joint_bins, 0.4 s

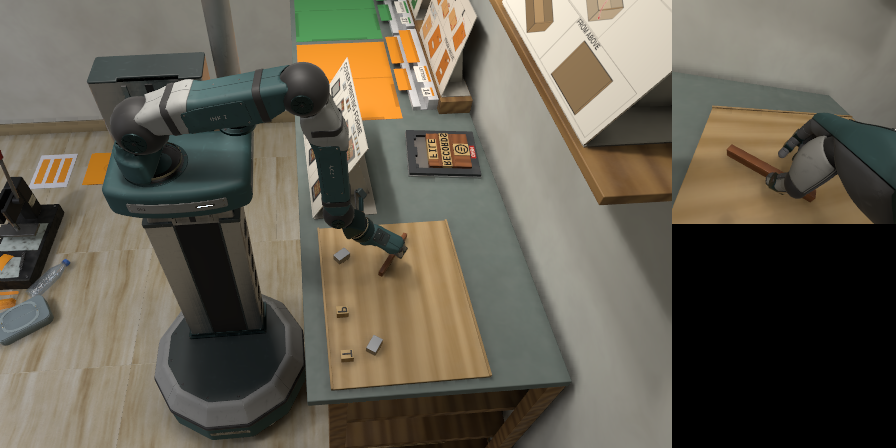R joints -84 68 107 -38 37, 85 543 55, -34 23 -91, 57 82 0, 15, tips 15 26 124, 16 68 125, 6 44 74. Torso joints 855. Base. Camera 899 312 1172, -63 6 -77, 9 100 0

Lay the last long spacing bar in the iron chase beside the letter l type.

128 130 127 126 131 36 128 128 128 128 128 128 128 128 128 128 128 128 128
